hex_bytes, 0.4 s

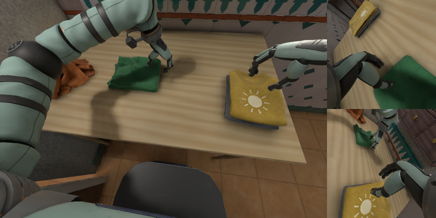R 235 243 190, -1 100 0, -54 0 84, 41, tips 13 12 104, 17 66 105, 3 66 105. L -37 354 345, -34 94 4, -93 -34 12, 50, tips 13 -8 105, 18 -70 105, 4 -71 105. Base. Head 8 48. Camera 1204, -4 91 42, 100 4 0

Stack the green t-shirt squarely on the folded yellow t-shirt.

8008008008008008007D28008008008008008008008008007FF77E96F7F180B8025FB800800800800800800800800800800800800800800
